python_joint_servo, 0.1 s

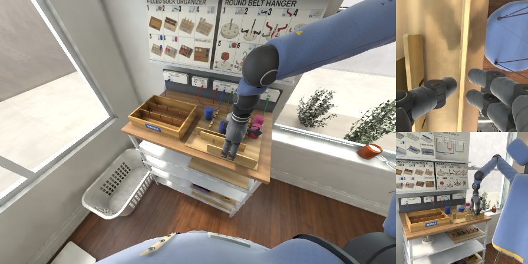R joints 125 37 -118 143 -63 15 36, 469 -142 66, -5 2 -100, -91 40 6, 12, tips 0 -18 176, 15 17 178, -15 17 178. Torso joints 571. Camera 135 -5 547, 68 0 -73, 0 -100 0
arm.servo_j([2.179, 0.643, -2.053, 2.493, -1.105, 0.258, 0.631])
arm.gripper.move(0.012)
arm.move_thumb(0.000, -0.018, 0.176)
arm.move_index(0.015, 0.017, 0.178)
arm.move_middle(-0.015, 0.017, 0.178)
torso.move(0.571)

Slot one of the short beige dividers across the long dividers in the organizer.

arm.gripper.move(0.006)
arm.move_thumb(0.000, -0.014, 0.176)
arm.move_index(0.015, 0.013, 0.178)
arm.move_middle(-0.015, 0.013, 0.178)
